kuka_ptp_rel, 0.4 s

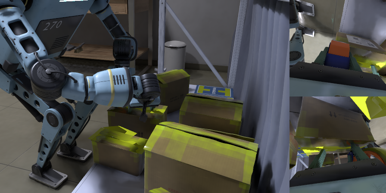R joints 83 17 -61 70 88 -79 -87, 489 -9 458, -40 57 -72, -83 -56 1, 80. L joints 62 26 -61 122 36 -96 -17, 360 61 475, 2 -19 -98, 100 6 0, 58. Torso joints 165. Base. Camera 850 -819 899, -36 84 -40, 92 39 0

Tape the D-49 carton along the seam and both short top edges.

R: GRIP(80.0)
L: PTP_REL {A1 1.80, A2 -7.93, A3 -2.56, A4 -5.43, A5 -2.60, A6 -1.64, A7 1.84}
L: GRIP(48.1)
